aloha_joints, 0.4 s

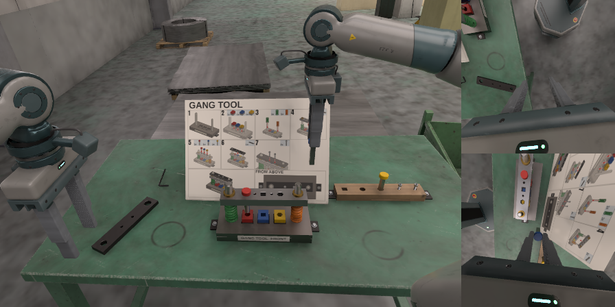R joints 119 26 -94 81 -66 103 -13, 630 -145 1092, 0 0 -100, 94 -35 0, 23. L joints 144 58 -119 107 -59 100 -65, 486 379 1088, 0 1 -100, -94 34 0, 57. Torso joints 562. Base. Camera 45 193 1485, 82 -18 -54, -26 -96 -7
[2.521, 1.014, -2.077, 1.874, -1.037, 1.753, -1.132, 0.45, 2.074, 0.460, -1.643, 1.414, -1.150, 1.789, -0.232, 0.18, 0.562, 0.000, 0.000, 0.000]

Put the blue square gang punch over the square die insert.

[2.520, 1.015, -2.077, 1.876, -1.037, 1.752, -1.131, 0.45, 2.071, 0.283, -1.625, 1.378, -1.117, 1.742, -0.094, 0.00, 0.563, 0.000, 0.000, 0.000]
